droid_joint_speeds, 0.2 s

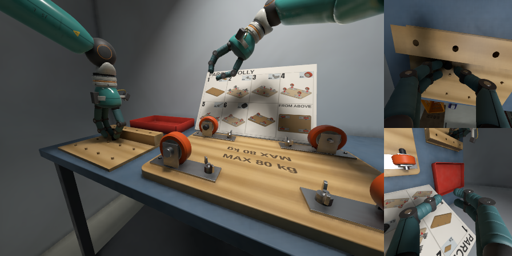R joints 112 30 -32 33 92 -86 -48, 710 -11 236, 13 71 -69, 24 66 71, 22, tips 0 -20 146, 12 18 147, -12 19 147. L joints 130 72 -122 91 -72 62 -70, 560 326 33, 4 7 -100, -26 -96 -7, 21, tips 0 20 146, 12 -19 146, -12 -18 146. Torso joints 401. Base. Camera 191 12 157, 96 12 -25, 13 -99 0

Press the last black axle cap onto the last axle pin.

[0.03, 0.00, 0.00, -0.02, 0.00, -0.01, -0.01, 0.83, 0.000, 0.000, 0.000, 0.000, 0.000, 0.000, 0.000, 0.000, 0.000, 0.02, -0.07, -0.11, -0.04, 0.05, -0.08, -0.01, 0.84, 0.000, 0.000, 0.000, 0.000, 0.000, 0.000, 0.000, 0.000, 0.000, -0.006, 0.000, 0.000, 0.00]
